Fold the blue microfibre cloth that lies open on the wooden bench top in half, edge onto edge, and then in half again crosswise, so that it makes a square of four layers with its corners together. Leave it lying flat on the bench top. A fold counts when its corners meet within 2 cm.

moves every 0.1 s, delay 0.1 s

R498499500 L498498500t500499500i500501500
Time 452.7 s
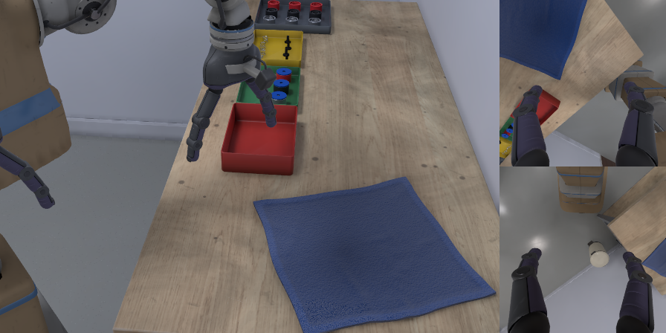C536 R425607371500600500577500563126t500426646i500574647e375527348 L494617433500600500423500437126t500575646i500426647e489530485

L504495504500499499500t500488500i500512500
L514489509499496499500i500512500e494497508
L524484514499494499500t500490500i500511500e489492512
L532480518499492498500t500493500i500511500e485488510
L537478521499491497500t500494500i500511500e486489508
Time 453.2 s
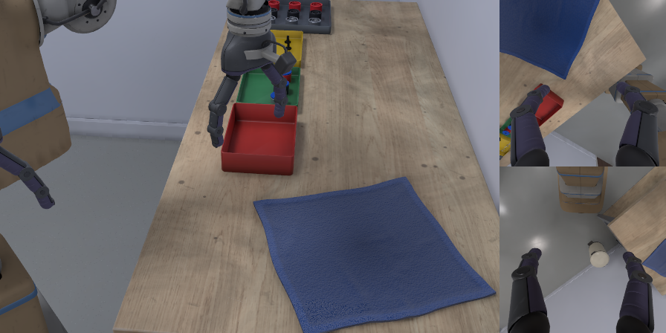C536 R425608371500600500577500563126t500426646i500574647e375527348 L502612437501600499427500432105t500561646i500440647e486529488

L537480522499491497500t500495500i500511500e488489503
L540481523499491497500t500494500i500511500e491490500
L541482523499491496500t500493500i500511500
L540485523499490496500t500492500i500511500
L541487523499490497500t500492500i500512500
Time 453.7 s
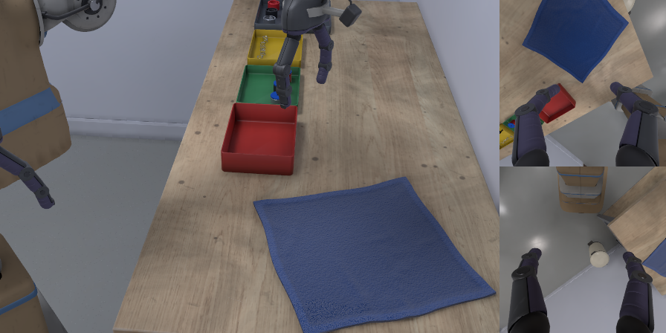C536 R425608371500600500577500563126t500426646i500574647e375527348 L523603449506600496440500420077t500551647i500457647e480524491

L540489523500491497500t500492500i500512500
L541491523500490496500t500492500i500512500
L541493523499490496500t500493500i500506500
L541494523499491497500t500489500i500506500
L541497523499491497500t500488500i500504500
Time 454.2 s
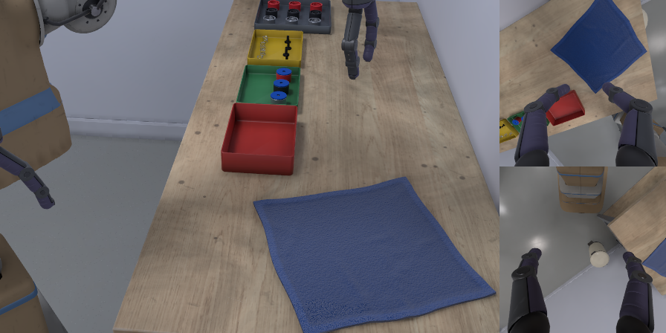C536 R425608371500600500577500563126t500426646i500574647e375527348 L546598462510599495455500411050t500538647i500472647e484524484

L541499523499491497500t500488500
L541502523499492497500t500491498i500515496
L541504523499492497500t500498499i500503499
L537504521499493497500t500499500i500498500
L528504516500495497500
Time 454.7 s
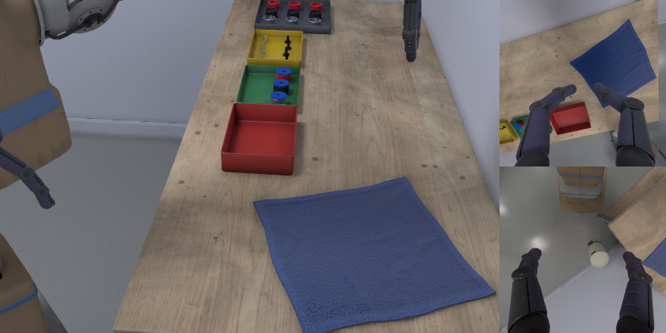C536 R425608371500600500577500563126t500426646i500574647e375527348 L569599474515599495470499405027t500525645i500481645e496536470

L514503510i500496501
L503501504500499499500
hold
hold
L497499500
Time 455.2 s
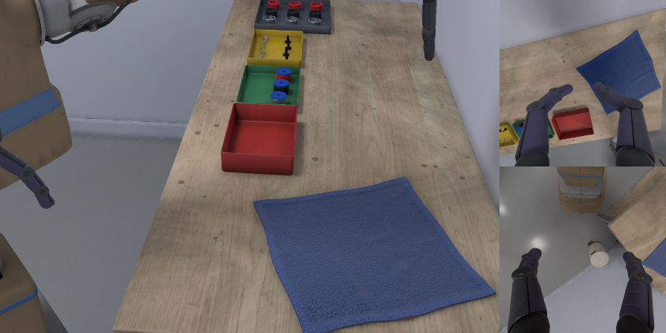C536 R425607371500600500577500563126t500426646i500574647e375526347 L576600478516599495473500404031t500524646i500476647e502547468

hold
hold
R498502501e503507501 L497502500e498499503
R498507500e505515499 L496507500e496499506
R498512500e506521498 L496512500e496505505
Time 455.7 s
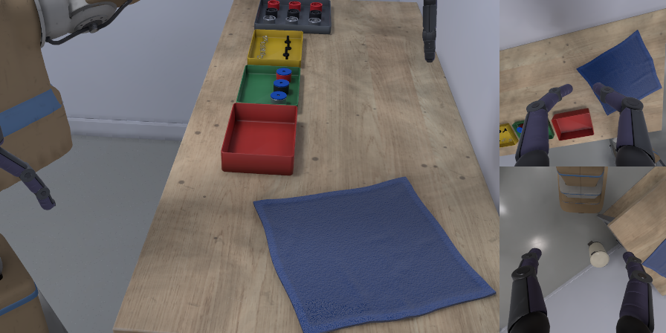C536 R425609372500600500577500564126t500426646i500574647e375527347 L576602478516599495473500404031t500524646i500476647e501546469

R498517501e506525498 L497516499e497512504
R498522501e506529498 L497520500e498516504
R498526500e507532497 L497525500e499519503
R498523500e506528498 L497522500e500521502
R497520500e504525500 L497519500e501521501
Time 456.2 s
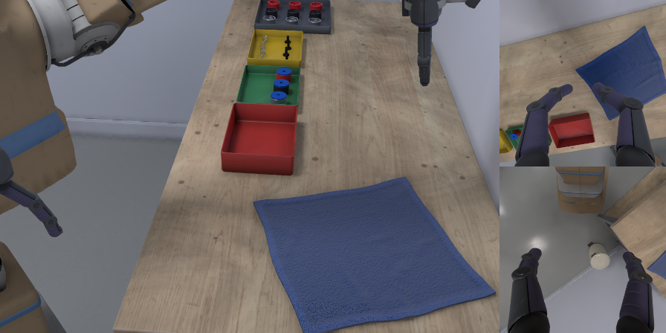C536 R425620371500600500577500563126t500426646i500574647e378541345 L576613478516599495473500404031t500524646i500476647e499551471

R497520500e504524500 L497518501e501522501
R498519501e504524501 L497518500e501522500
R498519501e504524501 L497519500e502523500
R498518500e503523501 L497517500e502523499
R498520500e503524500 L497519500e502524500
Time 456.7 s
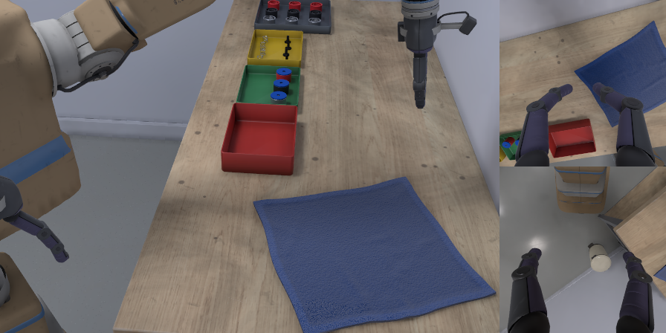C536 R425631372500600500577500563126t500426646i500574647e379554343 L576624478517598495473500404031t500524646i500476647e498560472

R498519500e503522501 L497518500e502523500
R498517501e502520502 L497517500e502522500
R498518500e502520502 L497517500e502523500
R498520500e502522501 L497519500e502525499
R498521500e502522501 L497520500e502524500
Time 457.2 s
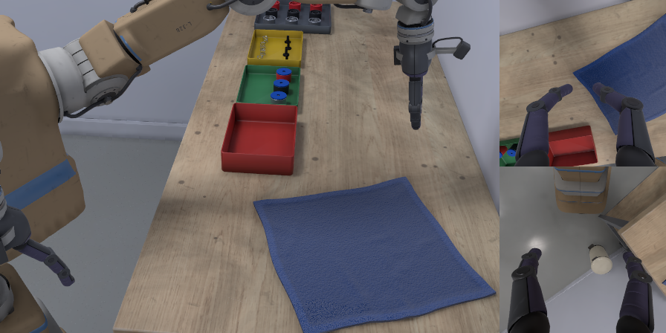C536 R425642371500600500577500563126t500426646i500574647e380566343 L576635478517598495473500404031t500524646i500476647e498570472

R498521500e503523501 L497521500e502525500
R498520500e502522501 L497520500e502525500
R498521501e502522501 L498520500e503525499
R498521501e503522500 L497519500e503524499
R498519500e502521501 L497518500e502524500
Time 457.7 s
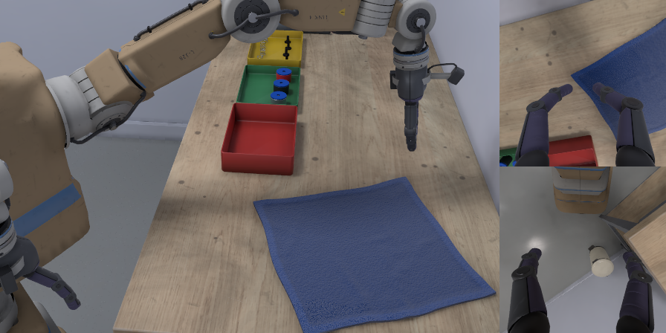C536 R425654371500600500577500563126t500426646i500574647e380578342 L576647478517598495473500404031t500524646i500476647e498581472

R498514500e501518502 L497514500e502524500
R498509500e501513503 L497509501e502520500
R498504500 Le503512500
hold
hold
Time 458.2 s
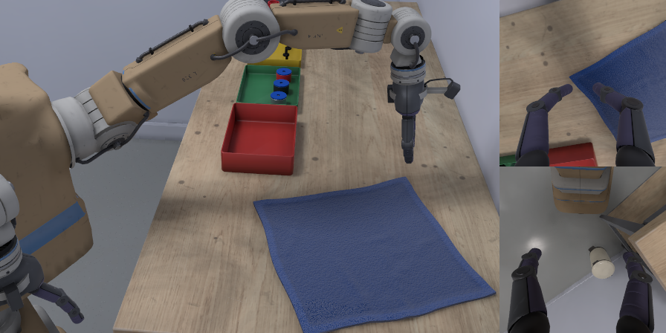C536 R425660371500600500577500563126t500426646i500574647e380586342 L576653478517598495473500404031t500524646i500476647e498590472

hold
hold
L499515500500499500500
L499531501
R499499501 L499534501500498500500
L499527501
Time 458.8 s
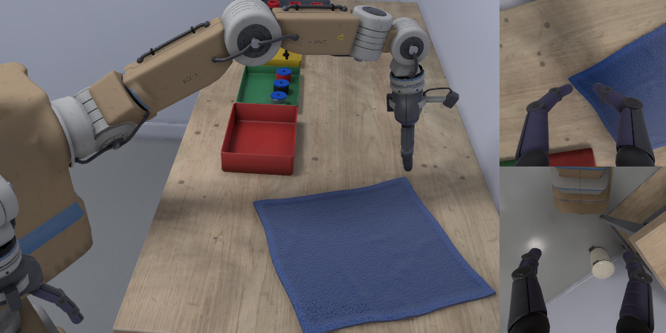C536 R425660371500600500577500563126t500426646i500574647e380586342 L576660478516599496473500404031t500524646i500476647e499592472

L499515500
hold
hold
hold
hold
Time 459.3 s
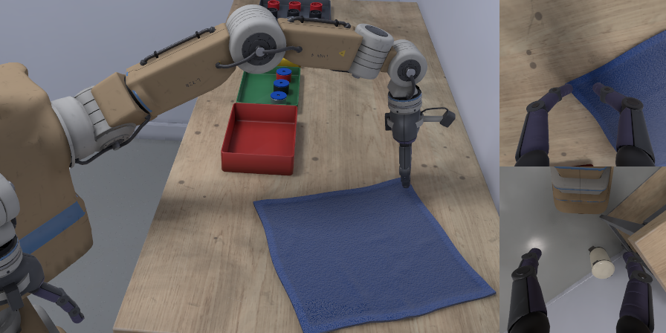C536 R425660371500600500577500563126t500426646i500574647e380586342 L577668478517599496475500403031t500524646i500476647e500594472

L497498501
L496497501
L496497500
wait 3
L498499500
L499501500
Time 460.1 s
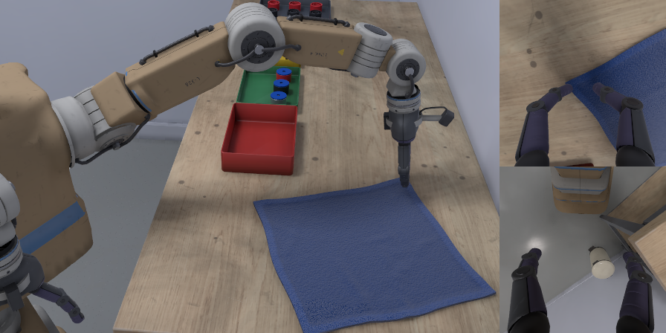C536 R425660371500600500577500563126t500426646i500574647e380586342 L576667478517599496475500403031t500524646i500476647e500594472

L499503500
L498504500
L497504500
L497504500
L498504500
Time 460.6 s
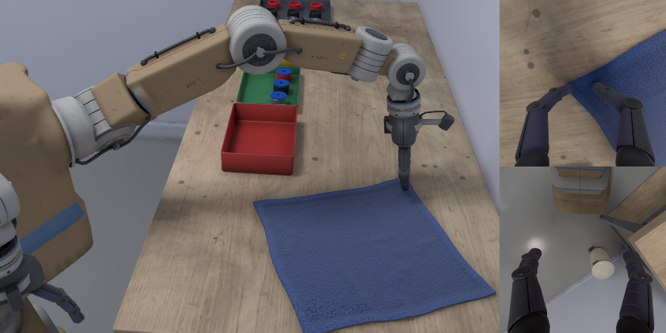C536 R425660372500600500577500563126t500426646i500574647e380586342 L576670478517599496475500403031t500524646i500476647e500595472

L498504500
L498504500
L497504500
L497504500
L498498500t500501500
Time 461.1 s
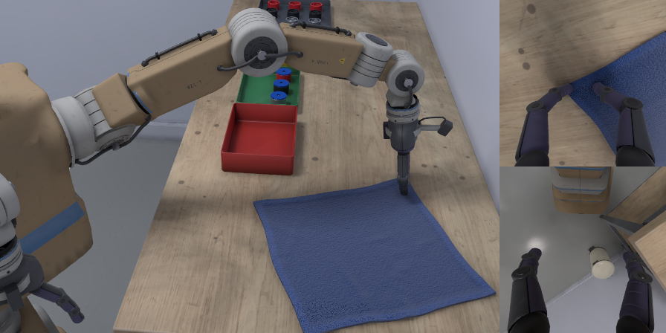C536 R425660371500600500577500563126t500426646i500574647e380586342 L576672478517598496475500403031t500524646i500476647e501596472

hold
hold
hold
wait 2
Lt500496500i500505500
L497499500
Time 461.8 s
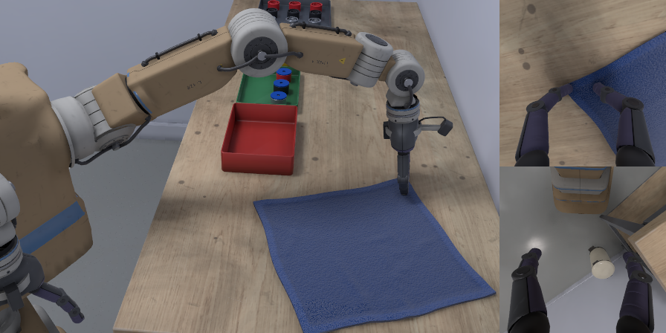C536 R425660372500600500577500563126t500426646i500574647e380586342 L576672478517599496475500403031t500524646i500476646e501596472

Lt500496500i500505500
L498500500t500495500i500505500
Li500505500
Lt500495500i500505500
L498501501t500495500i500505500
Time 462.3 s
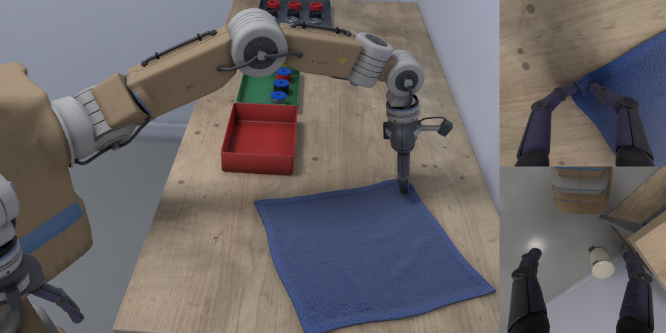C536 R425660371500600500577500563126t500426646i500574647e380586342 L576672478517598496475500403018t500518646i500484646e501596472

Lt500495500i500505500
Lt500495500i500505500
Lt500495500i500505500
Lt500495500i500505500
Lt500495500i500505500
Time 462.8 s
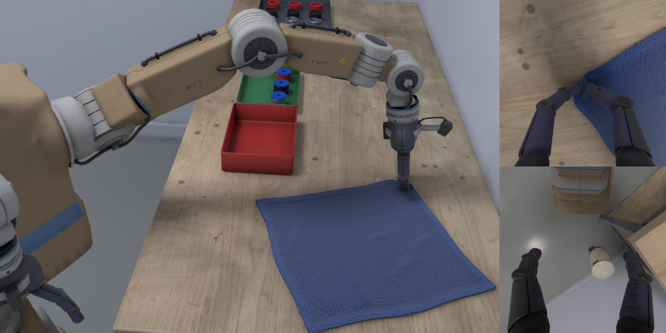C536 R425660371500600500577500563126t500426646i500574647e380586342 L576672478517598495475500403005t500512646i500490646e501596472

Lt500497500i500505500
Lt500500499i500506500
L498501501t500498499i500502499
Lt500486494i500519490
L497500500t500474486i500533477
Lt500467479i500543465
L498500500
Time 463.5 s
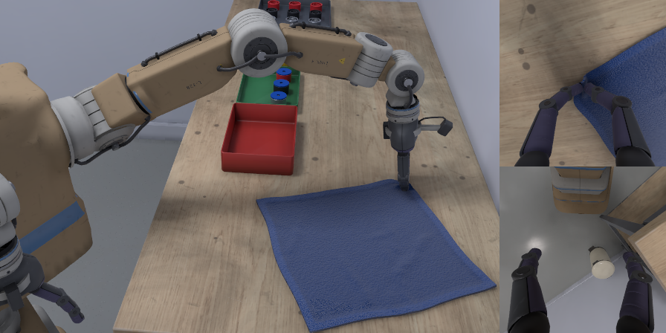C536 R425660371500600500577500563126t500426646i500574647e380586342 L576672478517598496475500403000t500510646i500493647e501596472

Li500543466
hold
hold
L498489499499496498500
L498480498497492496500
L499470494496488495500
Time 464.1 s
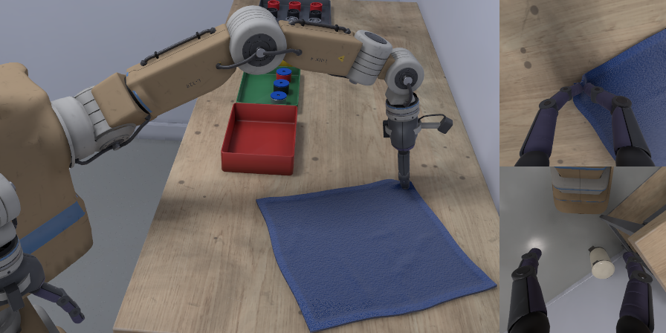C536 R425660372500600500577500563126t500426646i500574647e380586342 L577670478519598495479499402000t500509646i500493647e500595472

L499465490495485494500
L500464486495484494500
L501467484495484494500
L503470480494484494500
L503474476493485495500
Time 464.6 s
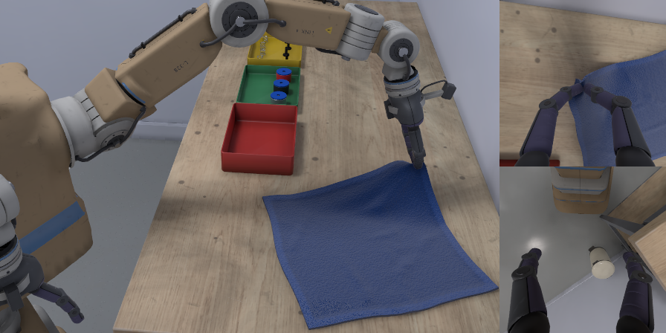C536 R425660371500600500577500563126t500426646i500574647e380586342 L578653471531595493506491401000t500509646i500493647e494583471

L504479473493485495500
L505483469492484495500
L506488466492485495500
L506492465492485495500
L506497463491485496500
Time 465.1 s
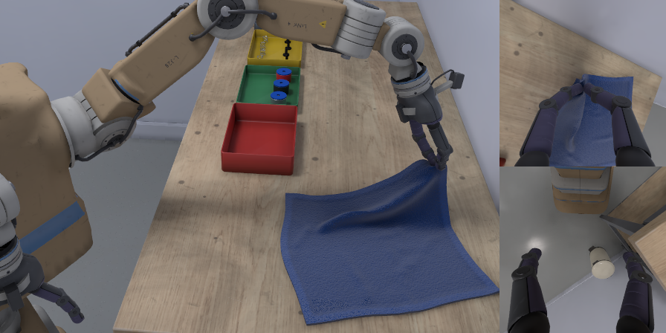C536 R425660371500600500577500563126t500426646i500574647e380586342 L582645455542590491532476408000t500509646i500493647e490578466

L506501461490485496500e507508488
L507505462490486496500e510512490
L507508465490486496500e511515491
L506514467490486496500e513517492
L505518469490486497500e513519492
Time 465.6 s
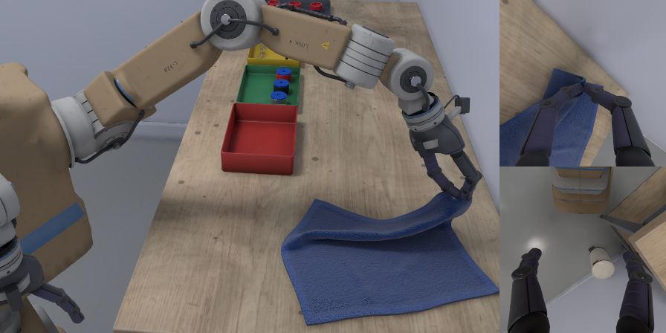C536 R425660371500600500577500563126t500426646i500574647e380586342 L587648435551585488553458426000t500509646i500493647e493582460

L503517476491489497500e511517493
L502515484494492498500
L500508492497496499500
hold
hold
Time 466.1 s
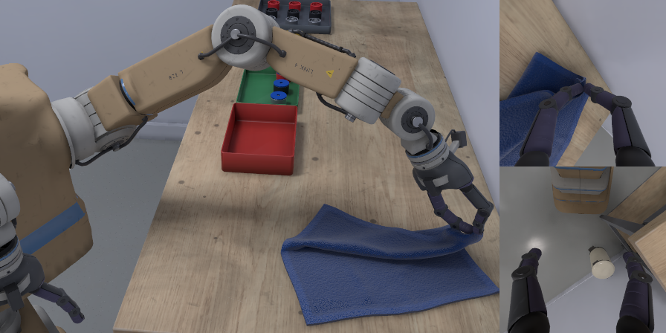C536 R425660371500600500577500563126t500426646i500574647e380586342 L590656425556582487561449440000t500509646i500493647e498588457

hold
hold
L502504495
L506510490499501499500
L505518491
L501523497
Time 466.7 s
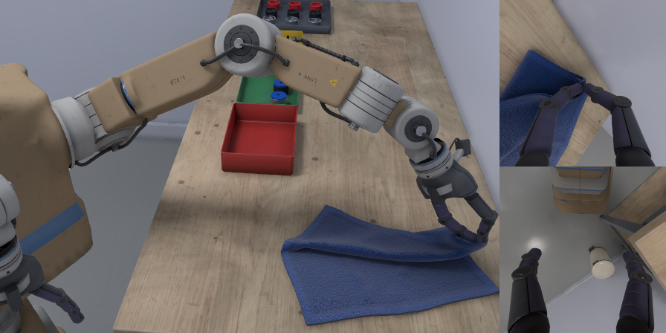C536 R425660371500600500577500563126t500426646i500574647e380586342 L592659422556582486560448440000t500509646i500493647e499591455

L498521500
L498515500
L498508500
hold
L498499501
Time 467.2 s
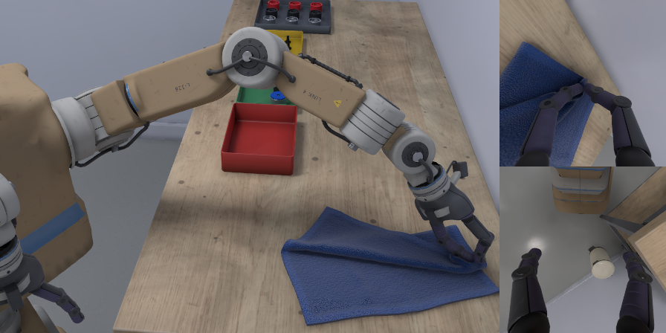C536 R425660371500600500577500563126t500426646i500574647e380586342 L592669422556582485560448440000t500509646i500493647e501595455

hold
L498498501
hold
hold
L498497501
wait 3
L498497500t500472483i500539471
L498496500t500488492i500519487
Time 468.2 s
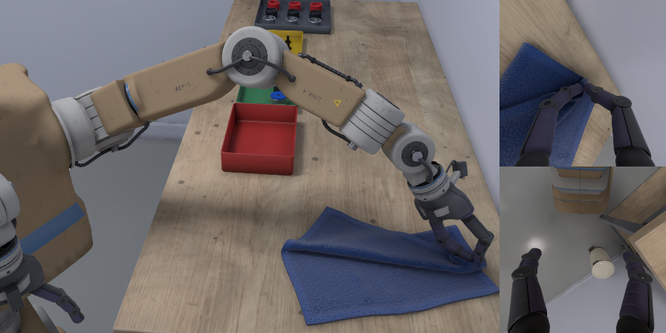C536 R425660371500600500577500563126t500426646i500574647e380586342 L592668422556582485560448440000t500509646i500493647e501595455

L498494501t500508499i500493498
L499493500t500515500i500483500
L501494497500500499500t500517502i500481502
L504495493500500498500t500510502i500487502
L508496489499500497500t500502501i500495501
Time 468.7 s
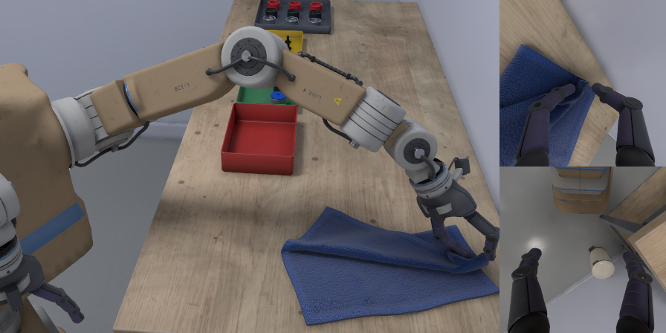C536 R425660372500600500577500563126t500426646i500574647e380586342 L593667421557581485560447440030t500525646i500478646e501595454

L510496486499500496500t500499500
L512496484499500495500
L512495484499500495500i500501500
L511492486499500496500
L509488488
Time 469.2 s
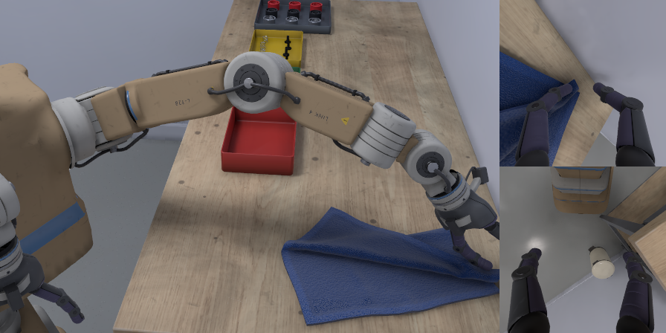C536 R425660371500600500577500563126t500426646i500574647e380586342 L600665413562577484556443441032t500525646i500476647e502601447

L504481494500502502500
L496476502500505507500e503523487
L483478512500506511500e502504501
L470486521501507514500e498479517
L462491527502508515500
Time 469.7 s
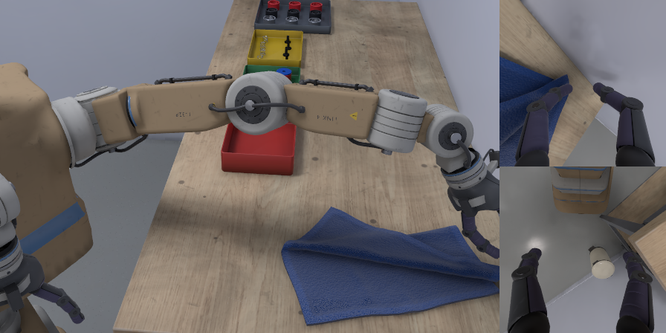C536 R425660371500600500577500563126t500426646i500574647e380586342 L599656414552583480558449437032t500525646i500476647e503607442

L459494529501508515500
L461497528501507515500
L465498525501507516500
L467499523500508517500
L469499523500508517500
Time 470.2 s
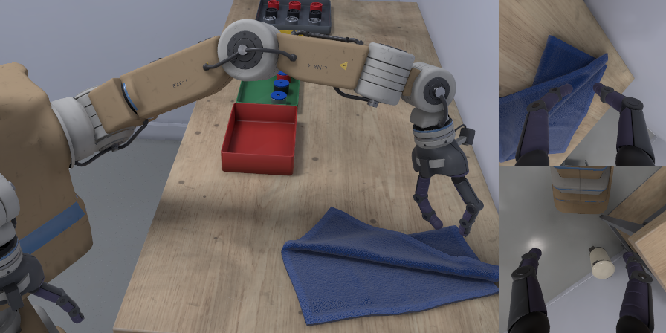C536 R425660371500600500577500563126t500426646i500574647e380586342 L579655427524594476560466427032t500525646i500476647e500592455

L470500522500507516500
L470500521500507516500
L469501522500508517500
L469502522501508517500
L468502523501507516500
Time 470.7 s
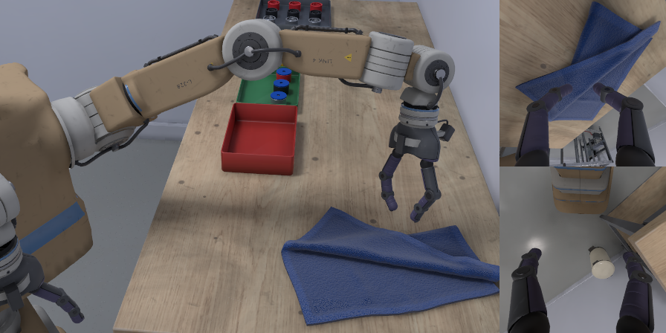C536 R425660372500600500577500563126t500426646i500574647e380586342 L563656438492596474557483419032t500525646i500476647e501593460

L467503524500507516500
L464506525499507516500
L463510526500507516500
L467510523500505513500
L473509518500504510500
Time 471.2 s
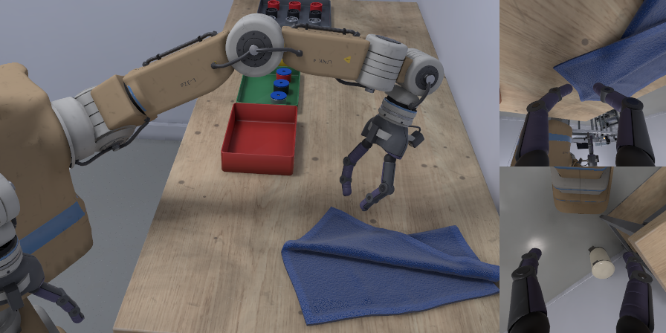C536 R425660372500600500577500563126t500426646i500574647e380586342 L545660451462589476549497413032t500525646i500476647e501594465

L484505509
L494501503
L497499500500500500500
L498498500
L498499500
L500507500500502500500
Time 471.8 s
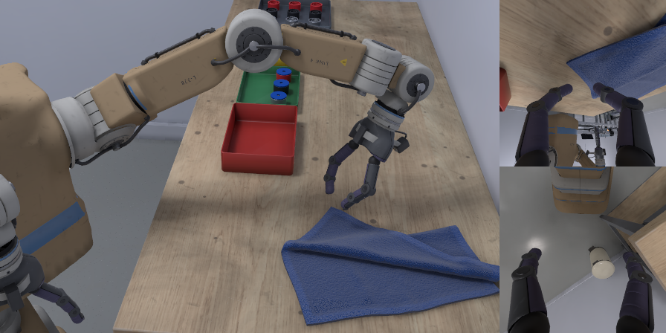C536 R425660371500600500577500563126t500426646i500574647e380586342 L540662454456587477547500412032t500525646i500476647e500593468

L502515500500503500500
L503517501500504500500
L502514501500503500500
L500507500
hold
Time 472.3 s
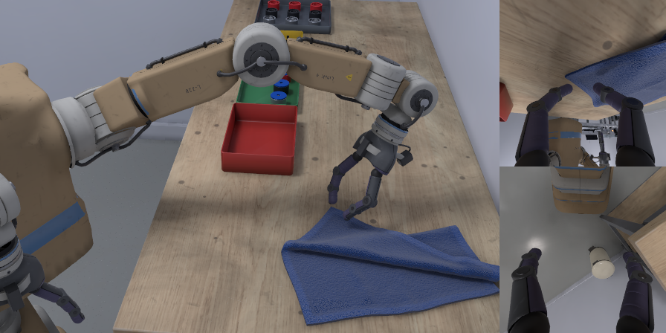C536 R425660372500600500577500563126t500426646i500574647e380586342 L542669455454586479542500409032t500525646i500476647e503599467

L497498500500500499500
hold
L498498500
hold
hold
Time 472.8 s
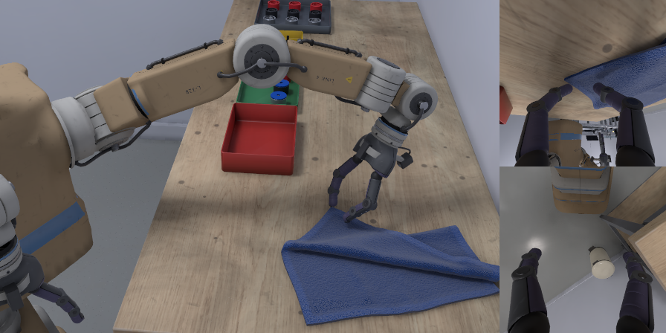C536 R425660371500600500577500563126t500426646i500574647e380586342 L542670455455587479542500409032t500525646i500476647e503599467

hold
hold
L497498500
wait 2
L497499500
L497500500
L498502500500501500500
L498504500
